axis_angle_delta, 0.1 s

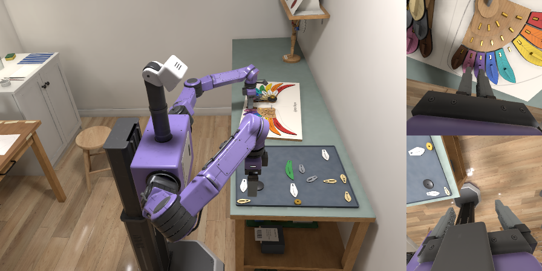R 376 -195 1152, 0 0 -100, 0 -100 0, 94. L 403 675 913, 0 0 -100, 12 -99 0, 16. Base. Camera 331 -945 1893, -11 80 -59, 99 9 -6

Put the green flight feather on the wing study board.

right position: 0.0 -0.1 0.0; rotation: 0.99 0.06 0.11 0.1
left position: 2.4 -6.6 2.0; rotation: 0.00 0.00 1.00 11.0
base: 0.0 0.0 0.0
